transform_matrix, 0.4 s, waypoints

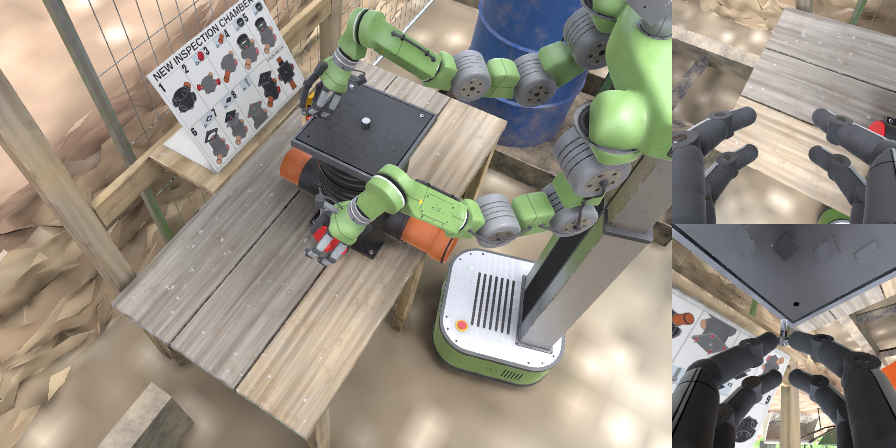R 714 67 509, 47 28 -84, -56 83 -3, 8, tips 18 -12 147, 18 12 147, -18 11 146, -18 -10 146. L 590 415 455, 55 14 -82, 10 -99 -10, 45, tips 19 30 147, 18 -31 146, -18 -31 147, -18 31 147. Base. Camera 383 1004 1474, 15 -53 -83, -96 -27 0
right matrix: -0.683 -0.561 0.468 0.714 -0.484 0.827 0.285 0.067 -0.547 -0.032 -0.837 0.509; gripper: 0.008; thumb: 0.018 -0.012 0.147; index: 0.018 0.012 0.147; middle: -0.018 0.011 0.146; ring: -0.018 -0.010 0.146
left matrix: 0.826 0.100 0.555 0.590 0.025 -0.990 0.141 0.415 0.563 -0.102 -0.820 0.455; gripper: 0.045; thumb: 0.019 0.030 0.147; index: 0.018 -0.031 0.146; middle: -0.018 -0.031 0.147; ring: -0.018 0.031 0.147
base: 0.000 0.000 0.000

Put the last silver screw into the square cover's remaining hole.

right matrix: -0.661 -0.582 0.473 0.727 -0.500 0.812 0.300 0.092 -0.559 -0.038 -0.828 0.473; gripper: 0.004; thumb: 0.018 -0.011 0.146; index: 0.018 0.010 0.146; middle: -0.018 0.012 0.146; ring: -0.018 -0.009 0.146
left matrix: 0.827 0.094 0.554 0.589 0.022 -0.991 0.135 0.415 0.562 -0.099 -0.821 0.455; gripper: 0.046; index: 0.018 -0.031 0.147; middle: -0.018 -0.032 0.147
